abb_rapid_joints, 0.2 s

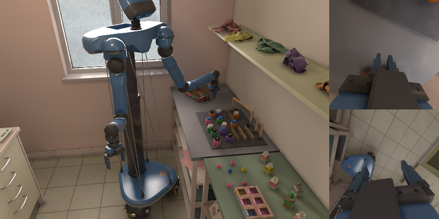R joints 45 1 116 0 -113 -45, 336 -471 982, 5 -5 -100, 0 -100 5, 94. L joints 70 19 87 0 -106 -98, 240 657 952, -1 0 -100, -48 -88 0, 20. Torso joints 790. Base. Camera 1295 -1013 1947, -61 61 -50, 71 70 -2
T_ROB_R: MoveAbsJ [45.0,1.4,115.7,0.1,-113.2,-44.9], vmax, fine, tool0;
T_ROB_R: g_MoveTo 94.0;
T_ROB_L: MoveAbsJ [69.9,19.3,86.7,-0.4,-106.0,-98.4], vmax, fine, tool0;
T_ROB_L: g_MoveTo 19.9;
Set_torso [790.1];
Set_base [0.0,0.0,0.0];

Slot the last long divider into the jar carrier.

T_ROB_L: MoveAbsJ [63.7,20.8,84.3,-0.4,-105.2,-95.8], vmax, fine, tool0;
Set_base [0.1,0.0,0.0];
